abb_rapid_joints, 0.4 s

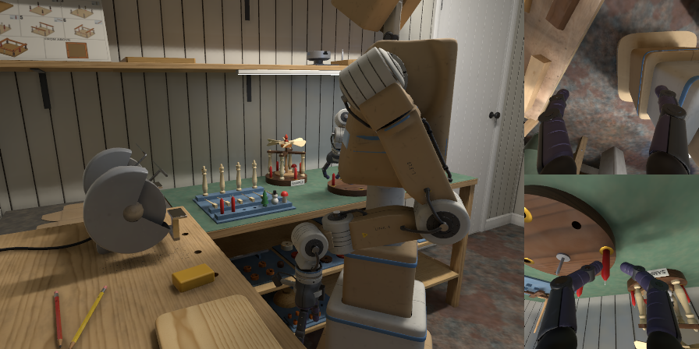R joints 78 87 -114 112 -50 -42 82, 271 -597 860, 24 -43 -87, 89 45 2, 26, tips 0 -22 146, 0 21 146. L joints -34 -7 1 114 30 -78 56, 130 290 705, 0 0 -100, 0 -100 0, 126, tips 0 75 146, 0 -74 147. Torso joints 557. Base. Camera -58 967 1263, 39 -89 -24, -92 -40 -1
T_ROB_R: MoveAbsJ [77.9,86.6,-114.0,111.7,-50.4,-42.5,82.1], vmax, fine, tool0;
T_ROB_R: g_MoveTo 25.9;
T_ROB_R: Set_thumb [0.0,-21.6,146.0];
T_ROB_R: Set_index [0.0,20.9,146.3];
T_ROB_L: MoveAbsJ [-33.8,-7.3,0.5,114.5,29.9,-78.4,56.0], vmax, fine, tool0;
T_ROB_L: g_MoveTo 126.1;
T_ROB_L: Set_thumb [0.0,74.6,146.0];
T_ROB_L: Set_index [0.0,-74.1,146.5];
Set_torso [557.4];
Set_base [0.0,0.0,0.0];

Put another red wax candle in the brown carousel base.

T_ROB_R: MoveAbsJ [85.0,74.1,-116.2,111.6,-58.1,-41.7,86.3], vmax, fine, tool0;
T_ROB_R: g_MoveTo 25.5;
T_ROB_R: Set_thumb [0.0,-21.5,146.0];
T_ROB_R: Set_index [0.0,20.6,146.3];
T_ROB_L: MoveAbsJ [-33.8,-7.2,0.4,114.6,30.0,-78.5,56.1], vmax, fine, tool0;
